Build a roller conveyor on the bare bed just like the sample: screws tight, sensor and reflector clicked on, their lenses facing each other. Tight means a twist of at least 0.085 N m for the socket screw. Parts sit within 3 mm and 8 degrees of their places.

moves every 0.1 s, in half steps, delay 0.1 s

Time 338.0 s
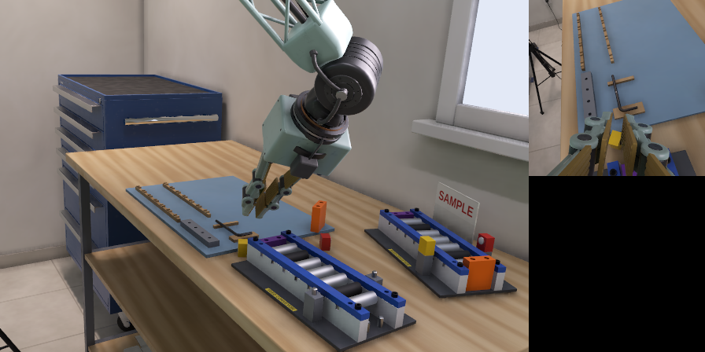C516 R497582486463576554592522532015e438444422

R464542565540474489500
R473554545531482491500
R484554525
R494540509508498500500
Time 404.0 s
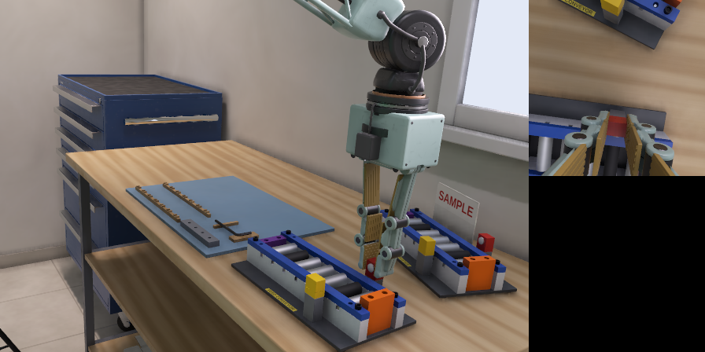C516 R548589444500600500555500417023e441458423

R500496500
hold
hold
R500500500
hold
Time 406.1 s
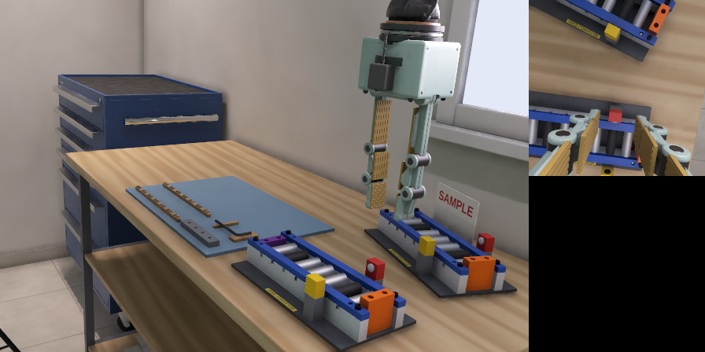C516 R551561446500600500555499417055e439447423

R511444507500500502540
R507466504500500502540
R503490503500500502540
R500498502500500502540
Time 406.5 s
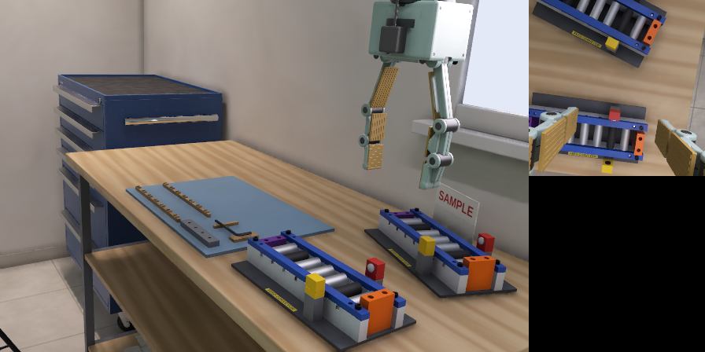C516 R553550447500600499555500417113e439448424

R500502500500500500540
R500502500500500500540
R500500500500500500527
R500500500
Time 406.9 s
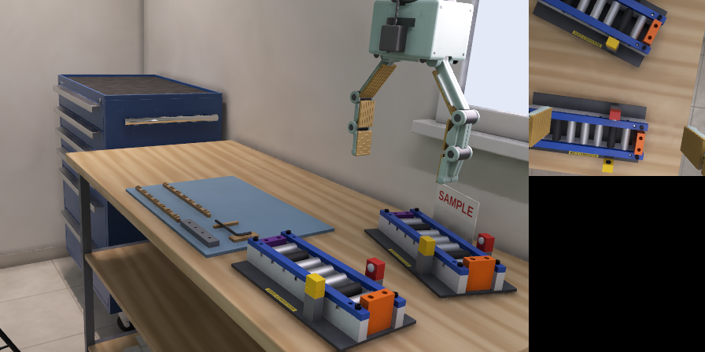C516 R553550448500600499555500417170e439449424

hold
hold
hold
hold
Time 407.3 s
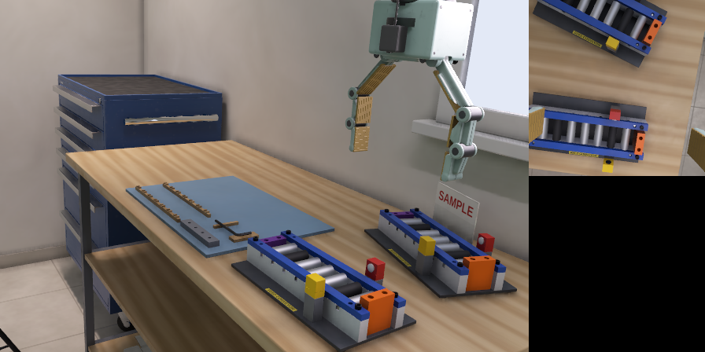C516 R553550448500600499555500417176e439448424

hold
hold
hold
hold
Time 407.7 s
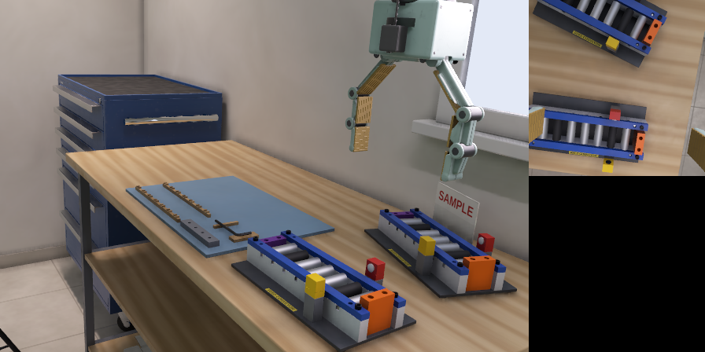C516 R553550448500600499555500417176e439448424

hold
hold
hold
hold
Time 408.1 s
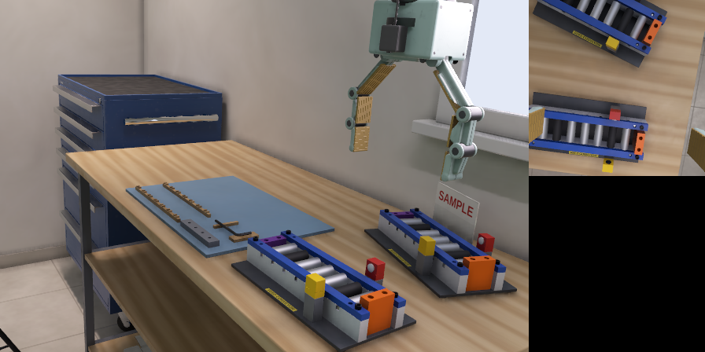C516 R553550448500600499555500417176e439448424

done
